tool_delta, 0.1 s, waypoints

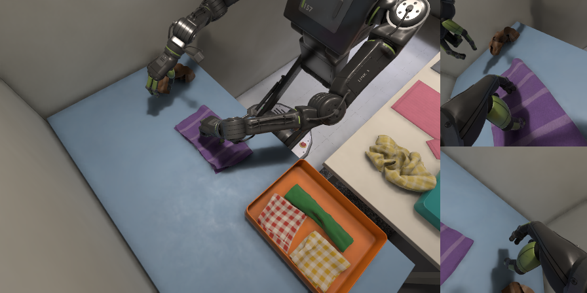R -175 703 599, -11 99 -10, -75 -15 -65, 40, tips 15 19 124, 24 74 125, 6 74 126, -10 41 66, -22 39 59. L 19 811 475, 0 100 1, 65 1 -76, 65, tips 15 -7 124, 24 -87 125, 6 -87 125, -10 -40 66, -22 -39 59. Base. Camera 830, 5 88 46, 100 -5 0

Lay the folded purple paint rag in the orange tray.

R501499500500500500501t500500500i500500500m500500500r500500499l500500500 L501500508500500500500t500500500i500500500m500500500r500500500l501500499 B500500500
